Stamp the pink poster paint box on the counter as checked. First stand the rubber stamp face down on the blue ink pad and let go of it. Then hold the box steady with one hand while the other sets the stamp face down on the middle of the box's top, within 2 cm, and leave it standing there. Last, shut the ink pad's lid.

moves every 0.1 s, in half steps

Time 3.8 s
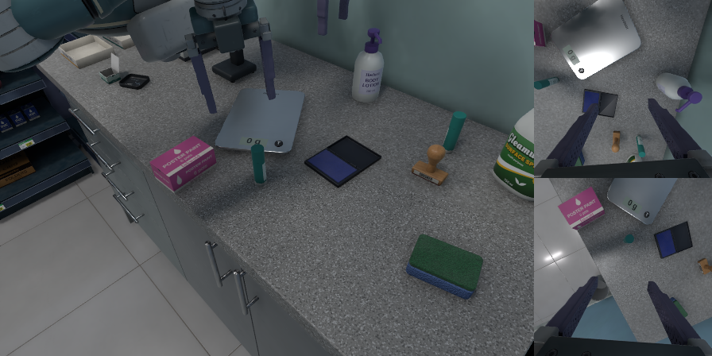C544 R486577372506599509598492521080e434531343 L530579444500600500558500581080e515539494

L500500500500500500484
L509508493497500497500
L522520483493500491500e499496504
L543540469489500482500
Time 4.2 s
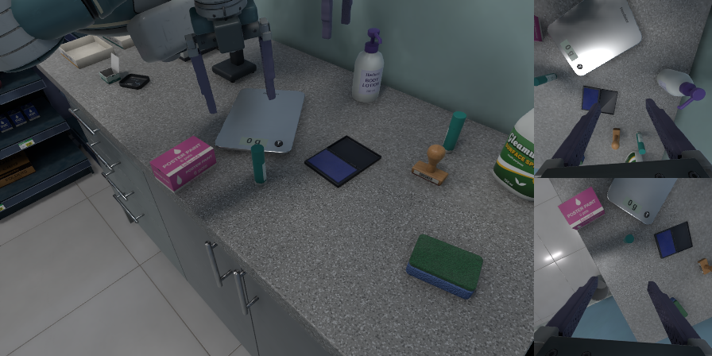C544 R486577372506599509598492521080e434531343 L531581443502600498558500581072e515539494

L566558452482500472500
L574570438476500467500
L572570425473500464500
L567568414473500464500
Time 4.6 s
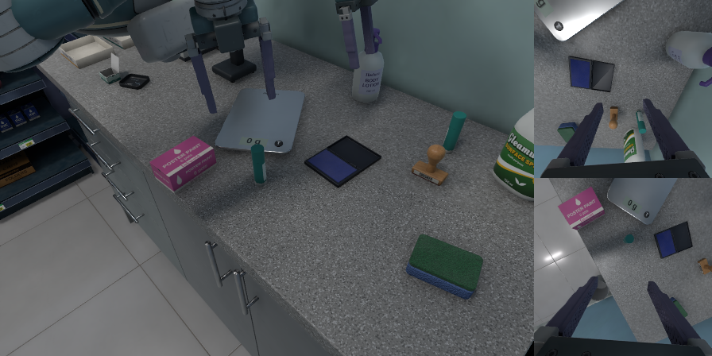C544 R486577372506599509598492521080e434531343 L546595430525595483558500582064e515544493

L563564407473500462500
L560562404473500462500
L560558402472500460500
L565556405473500462500
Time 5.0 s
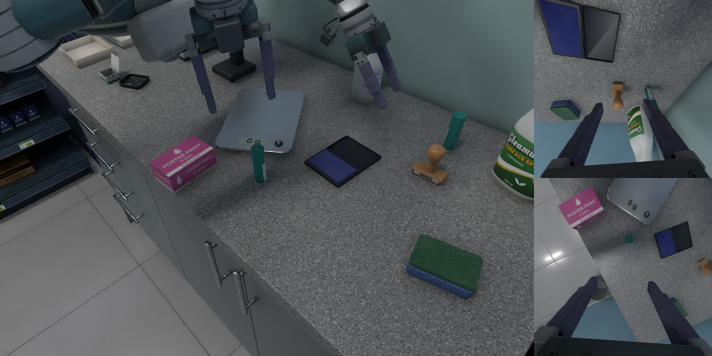C544 R486577372506599509598492521080e434531343 L558607411547582467558500582064e515553485

L571550411471500463500
L567544429476500465500
L550532448482500474500
L531520470489500484500
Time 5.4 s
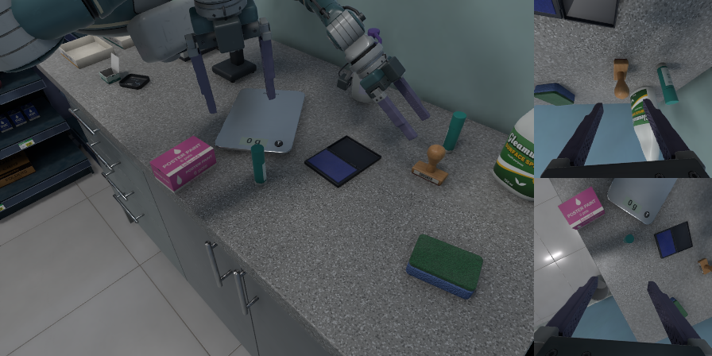C544 R486577372506599509598492521080e434531343 L570614398562566457558500582064e512563475

L515508485493500491500
hold
L500500500
hold
L502502499
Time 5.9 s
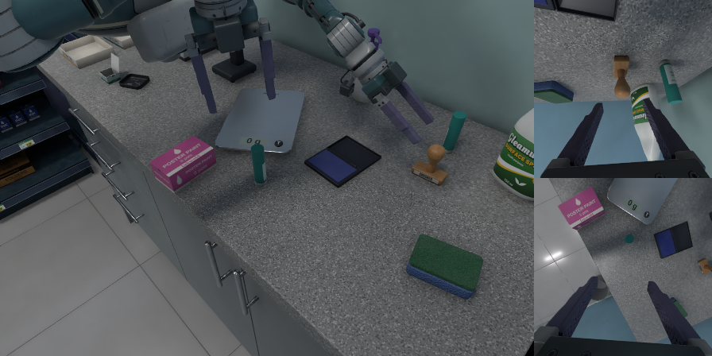C544 R486577372506599509598492521080e434531343 L571615397563564455558500582064e511564473

L507510496
L514522490
L522536483
L527544478
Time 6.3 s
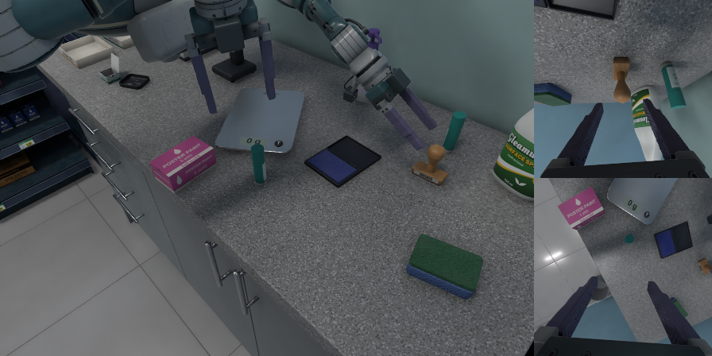C544 R486577372506599509598492521080e434531343 L573618396563564455558500582064e510565469

L529542477
L526534480
L519522486501500502500
L514512492
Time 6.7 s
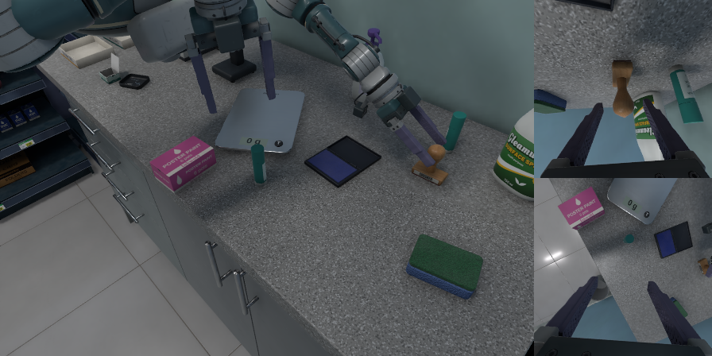C544 R486577372506599509598492521080e434531343 L579626392563564455558500582064e507565456

L507506496500500500500
L504502499
hold
L501500502500500500460
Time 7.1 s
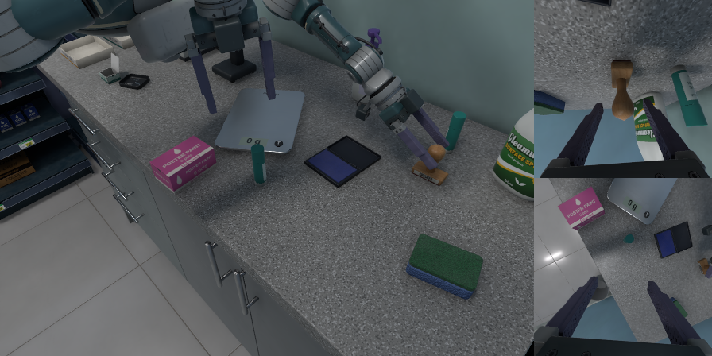C544 R486577372506599509598492521080e434531343 L580627391563564455558500581064e506564453

L500500500500500500460
L500500500500500500460
L500500500
L500500500500500500460
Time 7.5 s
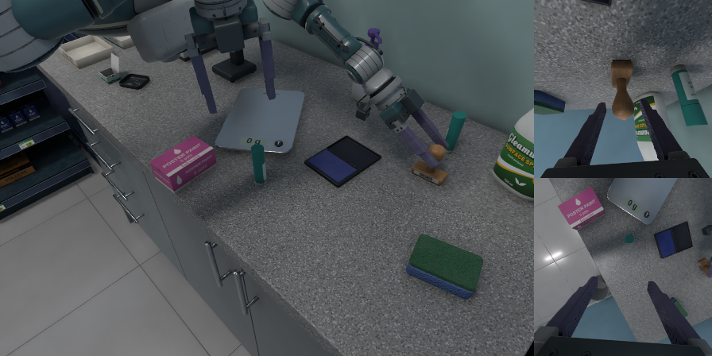C544 R486577372506599509598492521080e434531343 L580627391563564455558500581050e506564453

L501500502500500500460
L500500500500500500460
hold
L499496498
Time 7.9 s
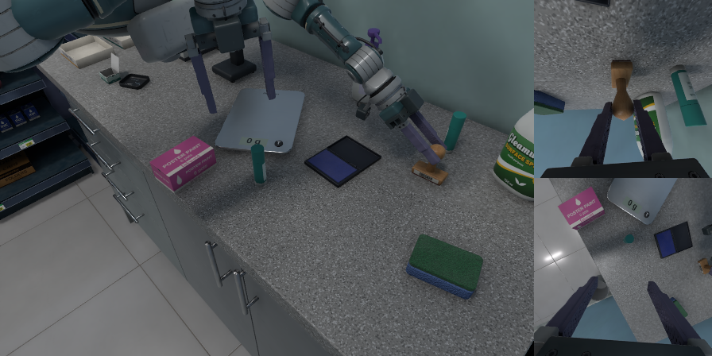C544 R486577372506599509598492521080e434531343 L580627391563564455558500581033e506564453

L499480498
L500460500
L501450502
L500452500
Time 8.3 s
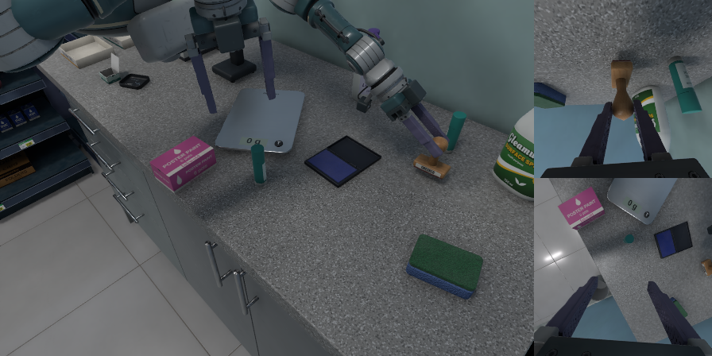C544 R486577372506599509598492521080e434531343 L580621391563564455558500581033e509563459

L500470500
hold
L500498500
hold
hold
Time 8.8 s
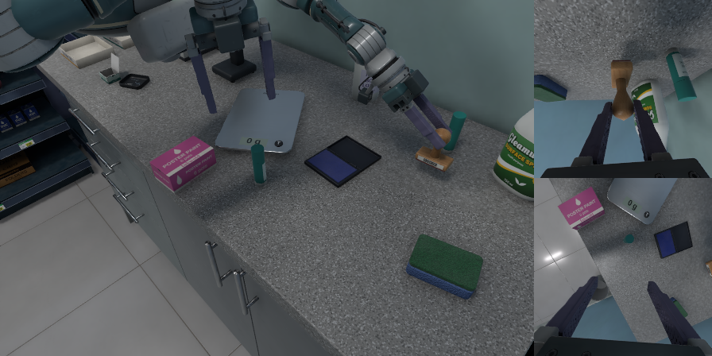C544 R486577372506599509598492521080e434531343 L579617391563564455558500581033e510562461

R494504502502504499500 L491500496500504500500
R486512502506508498500 L475500493500510500500
R468524503514518498500 L447500490500524500500e508500543
R450538506522526496500 L418498488500536500500e510498564
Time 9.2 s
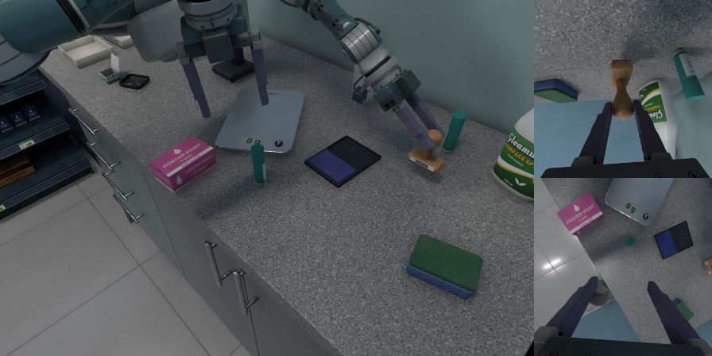C544 R482580372508599514599490512080e430533340 L573616390558563449566500575033e511563465

R434552508528536496500 L396498498500546500500e509494583
R426566511532540495500 L383500514501550502500
R423574514534542495500 L382500531501550502500
R423580515532540495500 L383500541501548502500
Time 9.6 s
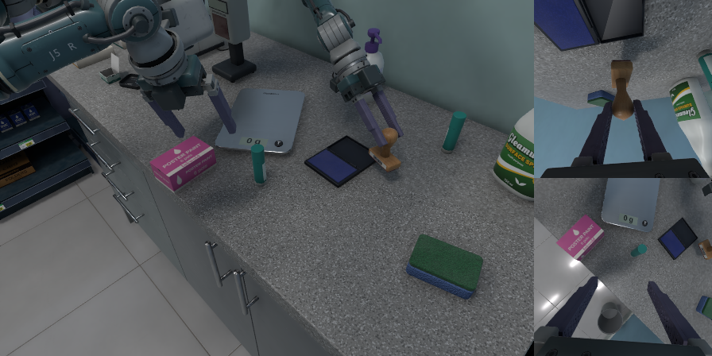C544 R467593375518593531598487483080e409542334 L551616393539564434586500551033e512561481

R426580519530538496500 L387502540500546500500
R429582522528536496500 L391506535498542501500
R430580524528534496500 L408518522498532501500
R431578528526532495500 L433530515501520502500
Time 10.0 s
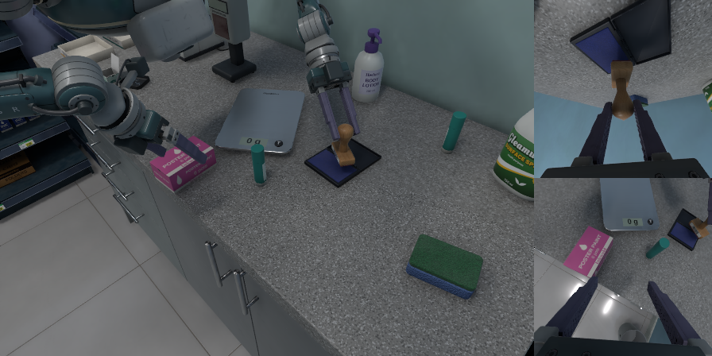C544 R453609379530585543590490457080e386545336 L532618399522563426596500528033e510558494

R429570535526532495500 L460536507500512500500
R427560543526532495500 L480532504
R428548547524532495500 L492524500
R434534548522528496500 L500516500500500500531
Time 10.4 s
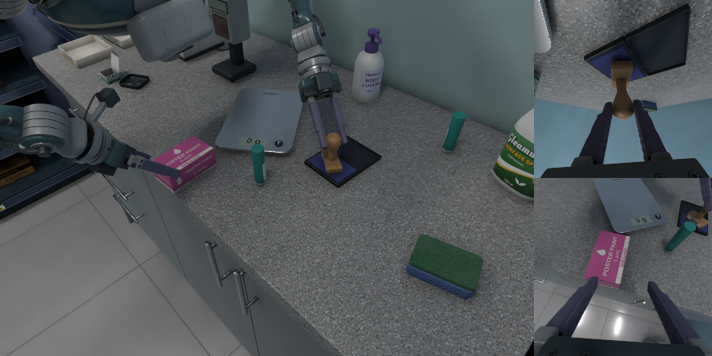C544 R439621388543576549578496438080e373542341 L528624400519563425597500524033e508561494

R449520541518522497500
R464512529512516499500
R482506516 L501504502
hold
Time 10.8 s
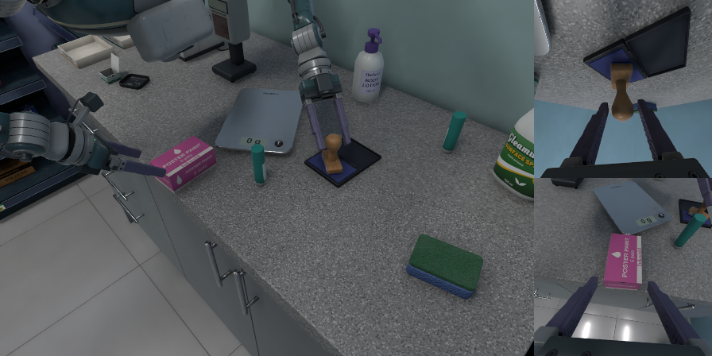C544 R432623393548572550572500431080e369541343 L528624400519563425597500524051e508562494

R499500502
R500500500500500500500
hold
hold
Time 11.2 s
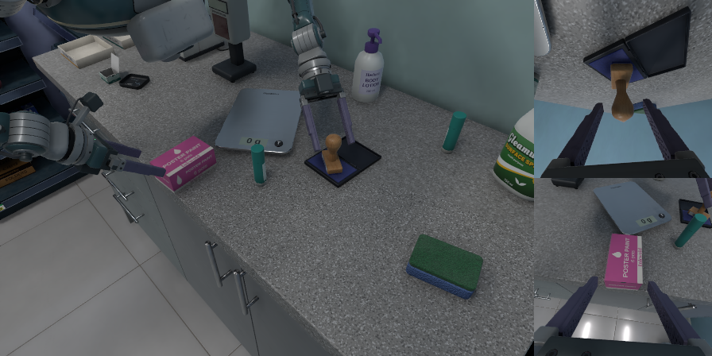C544 R432623393548572550572500431080e369541343 L528624400519563425597500524064e508562494

hold
R505508503 L500500500496500499500
R508516508 L499500498489502499500
R515524515 L501500498481508497500
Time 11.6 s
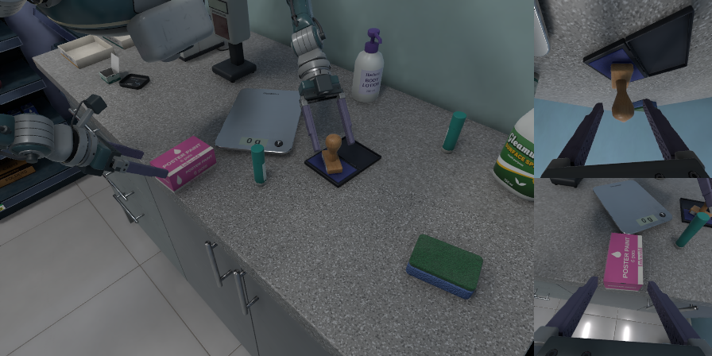C544 R433625394548572550572500431080e370542343 L528624400518560422597501523064e507563495

R517530516 L501498498471510494500
R517532516 L499496498467512493500
R515532515 L496498499467512493500
R515530515 L499496498474510495500
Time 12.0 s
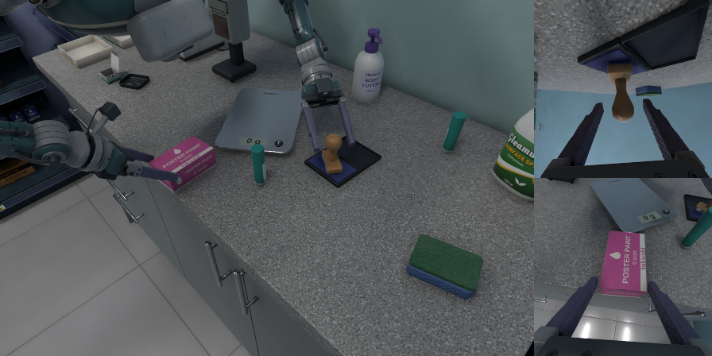C544 R436631397548572550572500431080e373550343 L528624399514541410599500515064e504567496

R512530513 L500498500482506497500
R512524511 L500498500
R508516508 L500500500496502499500
R505508503
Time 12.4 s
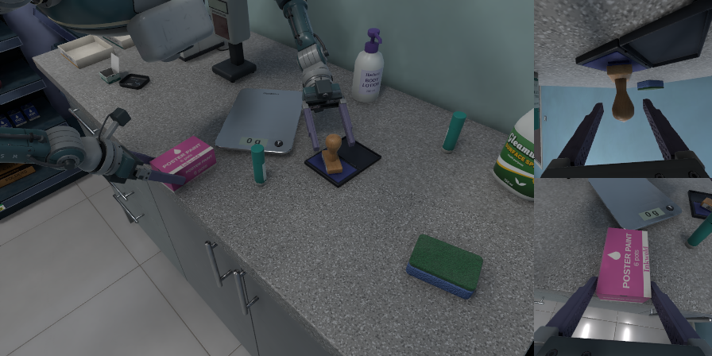C544 R439635399548572550572500431080e375556344 L528624399512535407599500513064e503568495

L500500500500500500500
hold
R500500500500500500490 L500500500500500500460
L502500501500500500460
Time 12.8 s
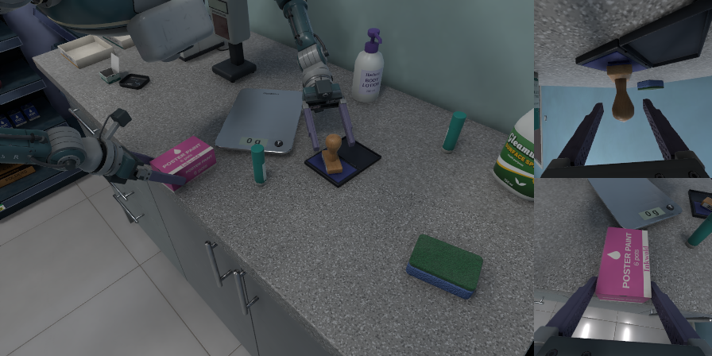C544 R439636399548572550572500431080e375557344 L528624399512535407599500513064e503568495

L500500500500500500460
L500500500
L500500500500500500460
L500500500500500500460
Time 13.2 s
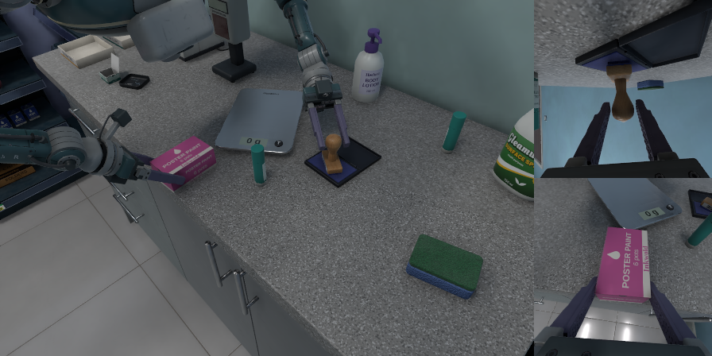C544 R439636399548572550572500431074e375557344 L528624399512535407599500513036e503568495

L500500500500500500460
hold
L500496500
L500480500
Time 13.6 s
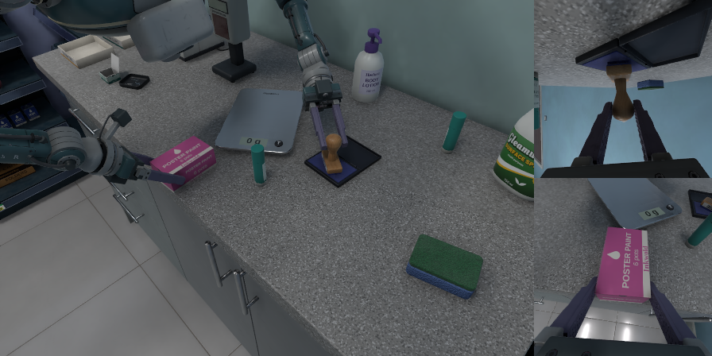C544 R439636399548572550572500431074e375557344 L527623399512535407599500513033e503568495

L500462500
L500452500
L500452500
L500468500
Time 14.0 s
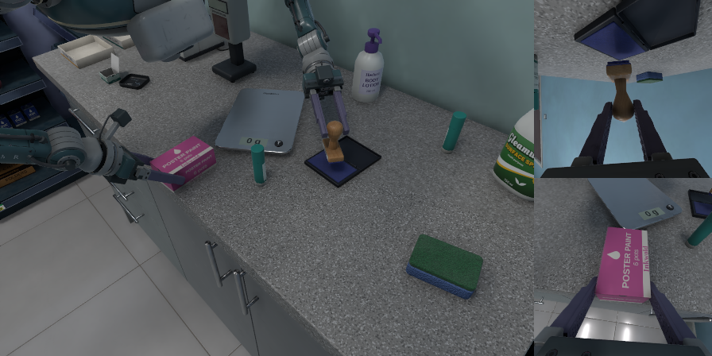C544 R439636399548572550572500431074e375557344 L528614399512536407599500513033e504564499

L500486500
hold
hold
L486500508500504500500
L468498517500510500500
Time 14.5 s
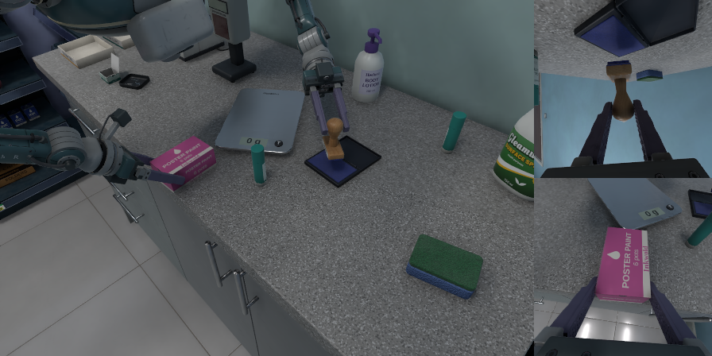C544 R439636399548572550572500431074e375557344 L527614400511535407599500512033e505563500

L439494534500518500500
L417492544500526500500
L400490549500532500500
L390488546500534500500
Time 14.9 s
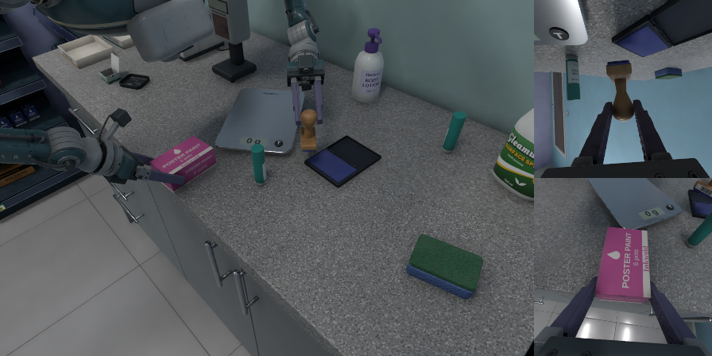C544 R438636399548572550572500431074e375556344 L512612408497536407600500497033e503557507

L384486539500536500500
L380484530499538502500
L378482516499540502500
L375484506500540500500
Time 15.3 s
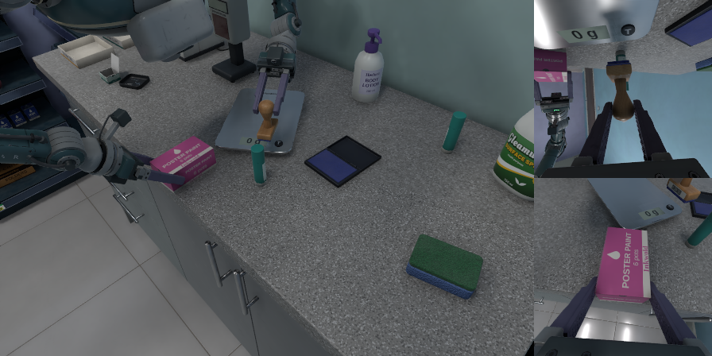C544 R438636399548572550572500431074e375557344 L489609414474535410596500473033e503553510

L376484496500540500500
L378486487500538500500
L383488475500538500500
L387492468500536500500
